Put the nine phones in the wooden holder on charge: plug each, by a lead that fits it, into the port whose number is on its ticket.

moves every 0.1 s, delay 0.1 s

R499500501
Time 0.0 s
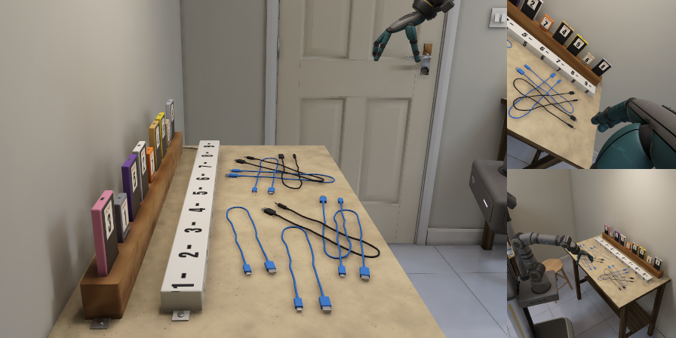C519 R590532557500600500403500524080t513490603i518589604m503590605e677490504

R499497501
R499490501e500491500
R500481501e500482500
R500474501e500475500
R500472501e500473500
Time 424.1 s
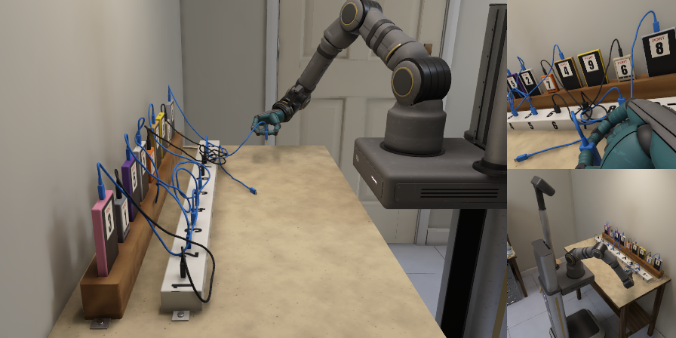C519 R509586565503545411400500496000t515530591i516546592m506538552e569508572

B500498500
B498489500
B496475500
B494461500
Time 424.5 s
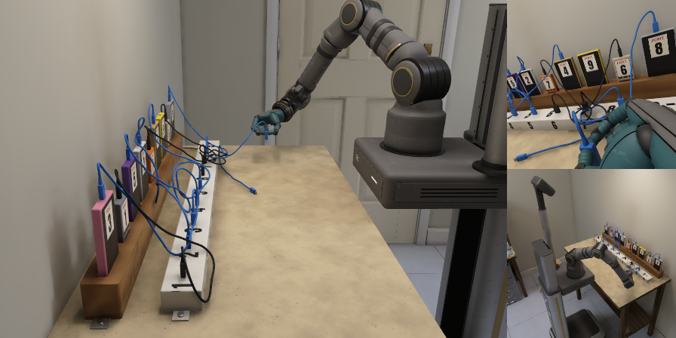C519 R509586566503546411400500496000t515530591i516546592m506538552e569508574

B493450500
B492444500
B492445500
B493450500
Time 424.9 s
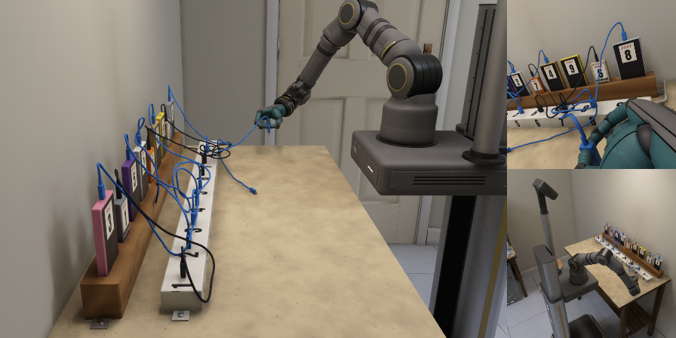C519 R511586586503545411400500496000t515530591i516546592m506538552e571508594

B494459500
B496473500
B498488500
hold
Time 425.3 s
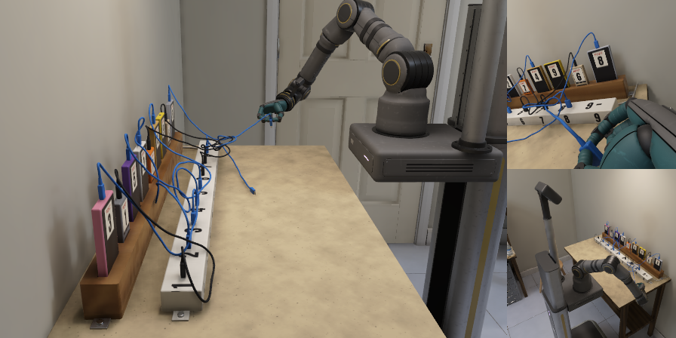C519 R513586605503545411400500496000t516530591i516546592m506538552e573508612

hold
hold
hold
hold
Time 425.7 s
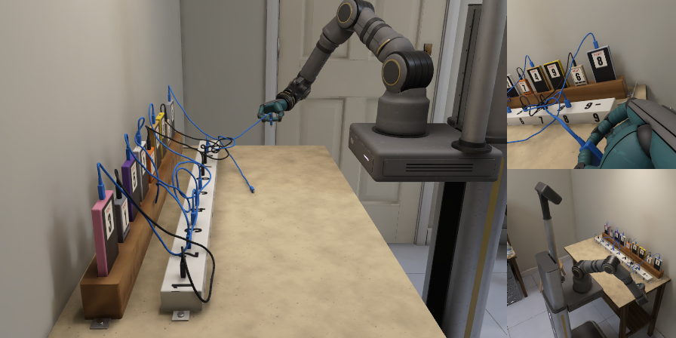C519 R513586605503545411400500496000t516530591i516546592m506538552e573508613

hold
hold
R481499496
R463498492
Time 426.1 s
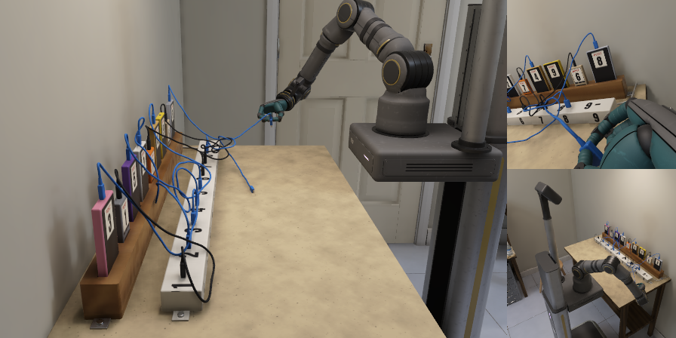C519 R513586605503545411400500496000t516530591i516546592m506538552e573508612

R448497489
R444498489t499506497
R443497488t500508496i502492495
R443497489t500509496i502491495
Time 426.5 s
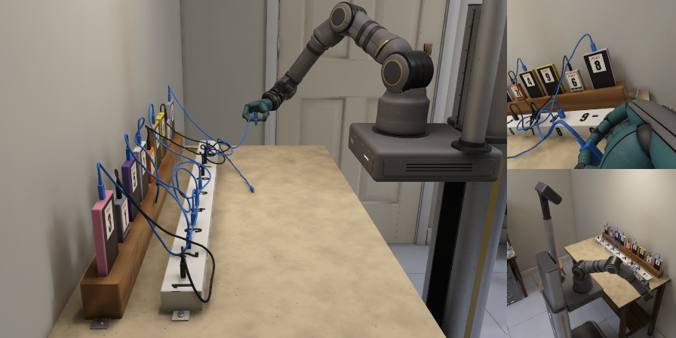C519 R499585602504545411400500496000t515530591i516546592m506538552e567512611

R446499489498501501500t501510495i502490494
R450501490496501501500t501511495i500489493
R455504492490502502500t502512494i501488492
R459506494485503503500
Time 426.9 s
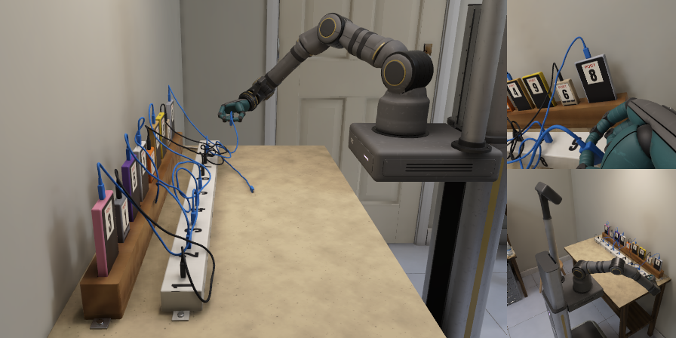C519 R481585598504543410400500496000t514530591i516546592m506538552e558520609

R463509496481504504500
R468509496481504504500
R479508498486503502500
R489504498492502501500
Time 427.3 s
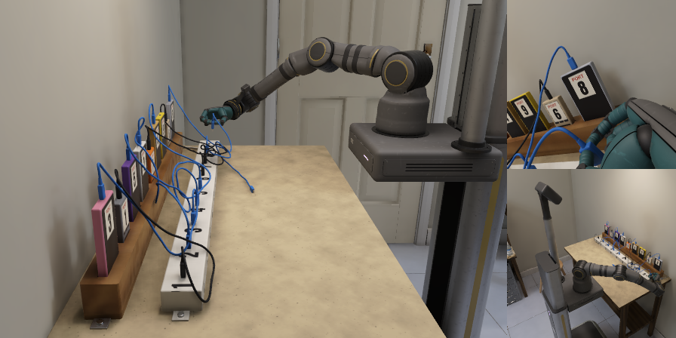C519 R468587596500526403400496499000t514530591i516546592m506538552e552539608

hold
R499500500t502509496i502491494
Rt501505498i501494496
hold
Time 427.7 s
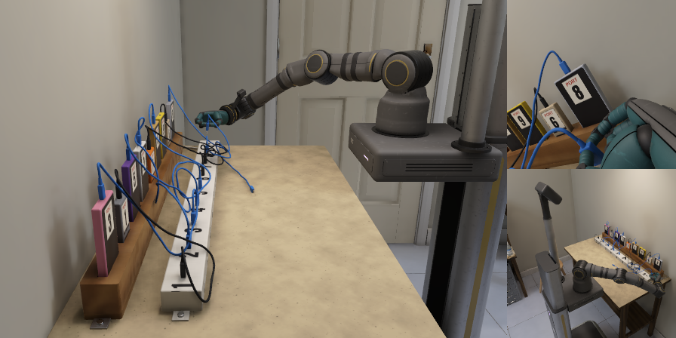C519 R465588595498519402400495501000t514530591i516546592m506538552e551545606

hold
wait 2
R502503491497500497500
R503505482495500495500
R504507475493500492500
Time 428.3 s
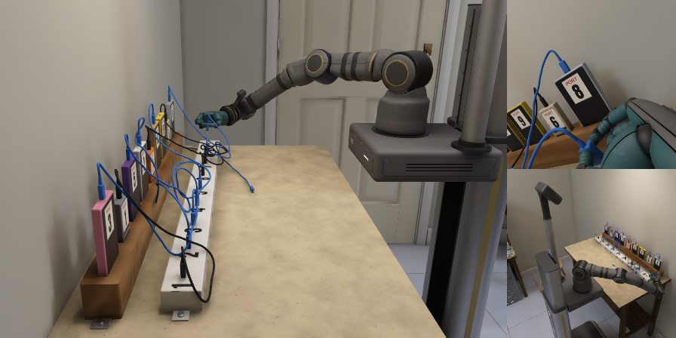C519 R466588593499517401400498501000t514530591i516546592m506537552e551544607

R504508473493500492500
R504509477495500494500
R502508483
R501505490
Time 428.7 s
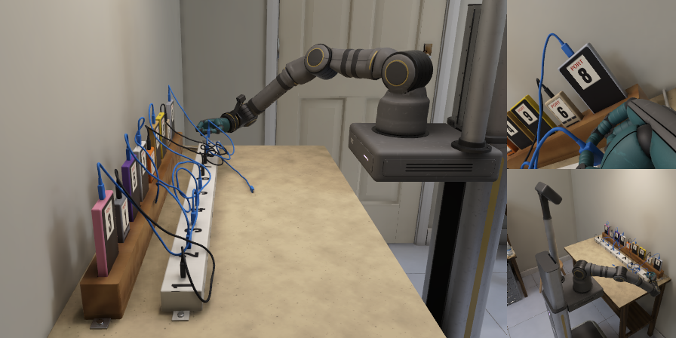C519 R467591586499511401400505501000t514530591i516546592m506537552e551541606

R500503495
hold
hold
hold
R500501500500499500500
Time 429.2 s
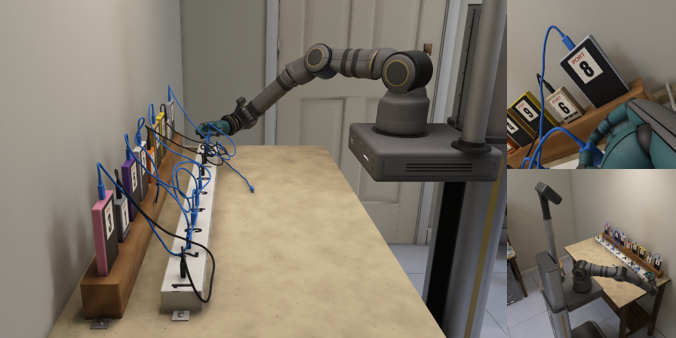C519 R467592584499511401400505501000t514530591i516546592m506538552e551541606

R500503500500498501500
R500504500
R500504500
R500503500
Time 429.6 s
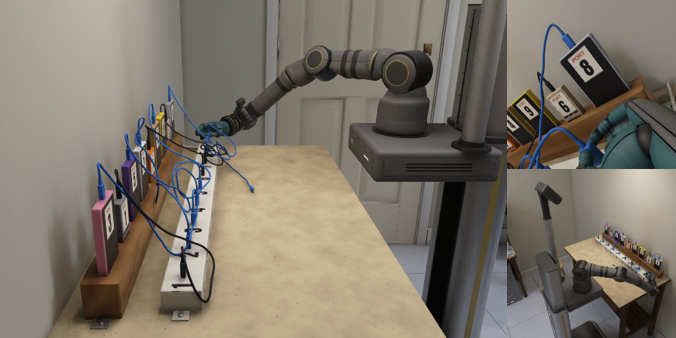C519 R467593584501511401400505500000t514529591i516546592m506538552e550542606

R500503500
hold
Rt502507497
Rt502509496i502492495
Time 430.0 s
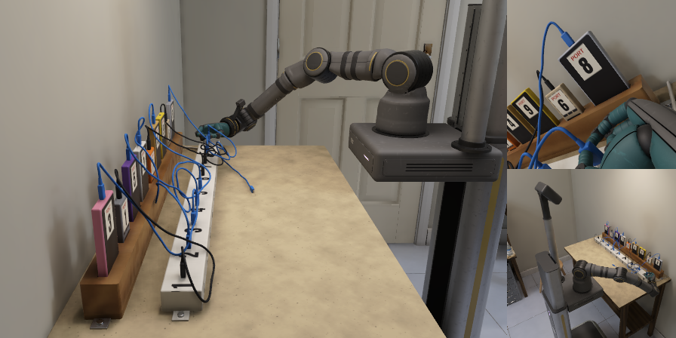C519 R467593584501510401400504499000t515529591i516546592m506538552e550543606

Rt501510495i502491494
Rt501511494i502490493
Rt500507497i500493496
R500501501498500500500t501509496i501491495
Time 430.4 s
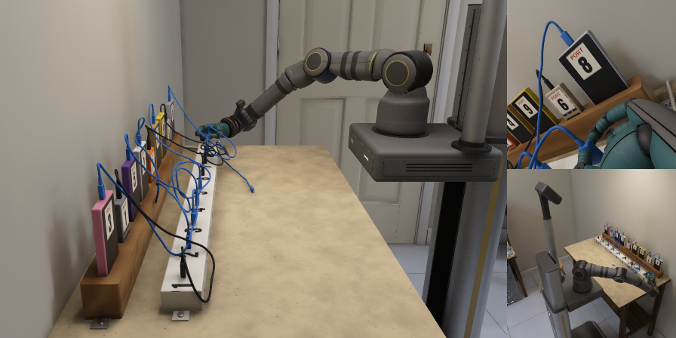C519 R467594584501511401400504499000t516530591i517546592m506538552e550543606

R500501501495500500500t501510495i502490494
R500501502492500500500t501511494i502489492
R501502502491500499500t501513493i502488491
R501502502493500499500
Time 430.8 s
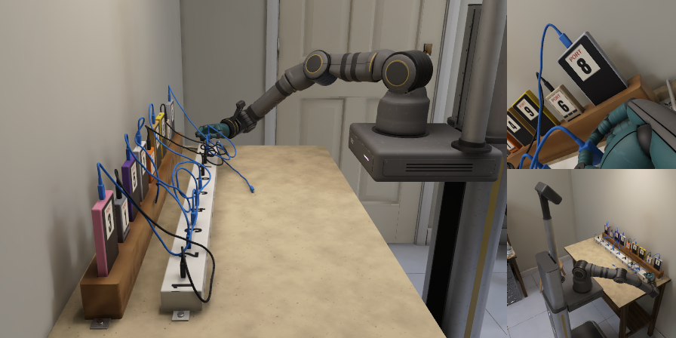C519 R467594584501506400400504499000t515530591i515546592m506538552e550546605

R500503501495500500500
hold
R500502500499500500500
hold
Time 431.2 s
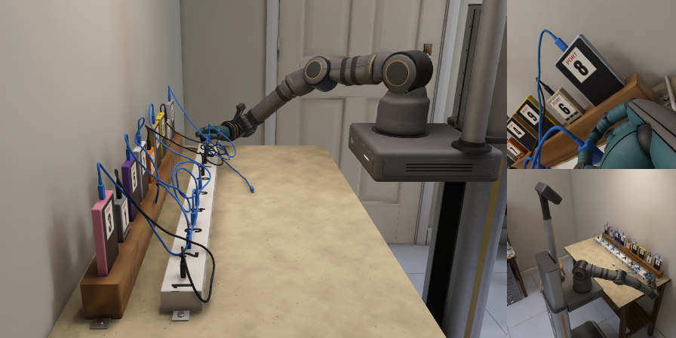C519 R467594585501500400400504499000t516530591i517546592m506538552e550550605

hold
hold
R500501500505500500500
R500501500511500500500
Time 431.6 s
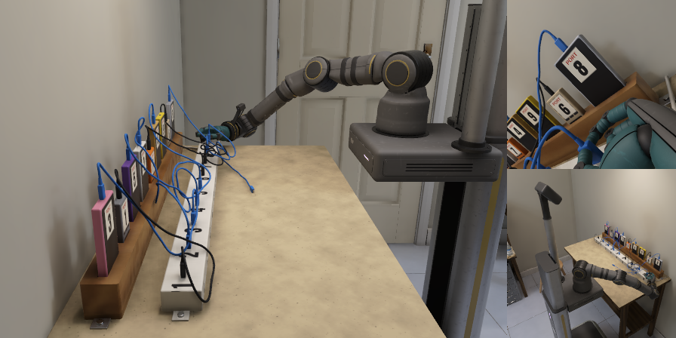C519 R468594585501500400400504499000t516530591i517546592m506538552e550549605

R500501501515500500500
R500501501516500500500
R500501502517500500500
R500501502516500500500
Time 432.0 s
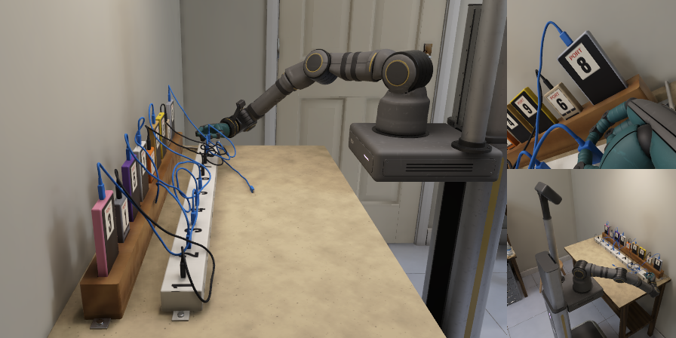C519 R467594585501515401400504499000t516530591i517546592m506538552e550541606

R500501502512500500500
hold
hold
hold
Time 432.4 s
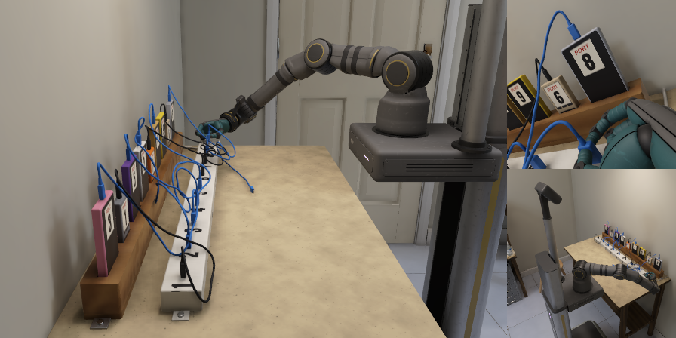C519 R467594585501528404400504500000t516530591i517546592m506538552e550537605

hold
R500502501503500500500t502518489i503483487m500500501
R500502500505500500500t502521486i503481484
R500502500505500500500t502522485i504480483
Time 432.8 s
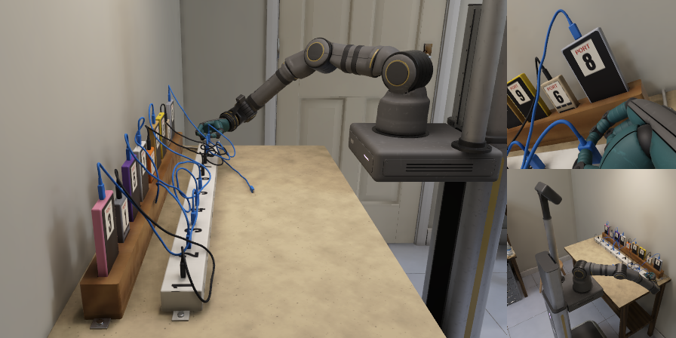C519 R467594585501529404400503500000t516530591i516546592m506537553e550536605

hold
Rm500500499
hold
hold
R501502502498500500500
